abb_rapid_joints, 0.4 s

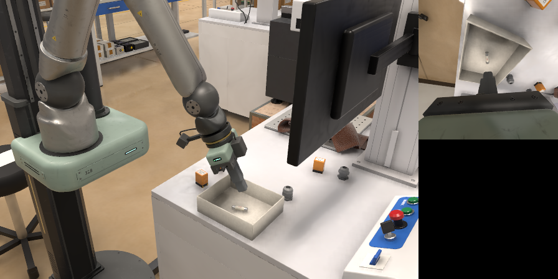R joints -5 26 12 127 0 4 -12, 505 147 76, 36 19 -91, -45 89 0, 0. Torso joints 476. Camera 927 -447 588, -58 66 -48, 76 65 -1
MoveAbsJ [-4.7,25.5,12.1,127.0,-0.1,4.3,-12.4], vmax, fine, tool0;
g_MoveTo 0.0;
Set_torso [476.4];

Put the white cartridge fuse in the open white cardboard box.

MoveAbsJ [-4.8,25.6,12.0,127.2,-0.1,4.1,-12.4], vmax, fine, tool0;
g_MoveTo 38.0;
